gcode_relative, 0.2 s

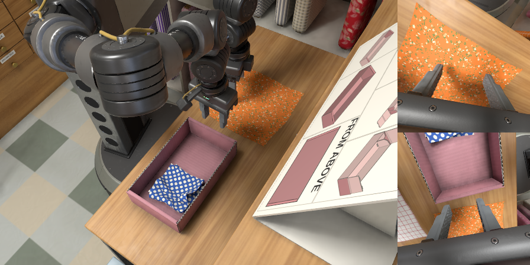R 415 -200 122, -1 0 -100, -97 24 1, 45. L 407 -5 44, 1 0 -100, -5 100 0, 72. Base. Camera 647 -710 887, -27 49 -83, 92 38 -8

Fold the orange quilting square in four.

T1 G91 G1 X1.5 Y5.4 Z-1.9
T2 G91 G1 X7.6 Y5.7 Z2.3 A0.0 B0.0 C6.1 S72.3
